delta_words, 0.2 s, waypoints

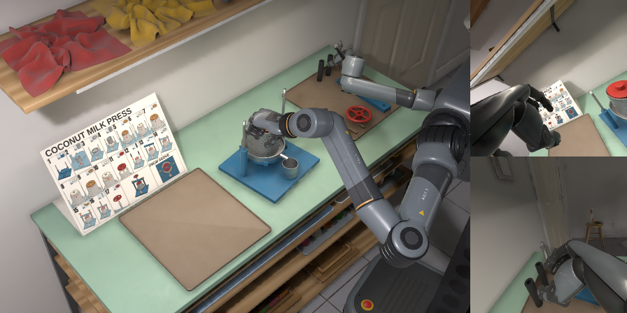R 384 1328 1873, -52 66 55, 71 -2 70, 32, tips 17 22 123, 26 71 124, 6 71 125, -13 40 66. L 64 1074 1163, -27 94 20, 76 34 -56, 24, tips 17 -18 124, 26 -74 125, 6 -44 75, -13 -40 66. Base. Camera 2236, 0 70 71, 100 0 0

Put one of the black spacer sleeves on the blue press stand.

R left 12 down 17 away 10 cw 3 tipleft 2 close 1t500500500i500500500m500501499r500500500 L right 0 open 1t500501500i499500500m500500500r500500500 B500500500
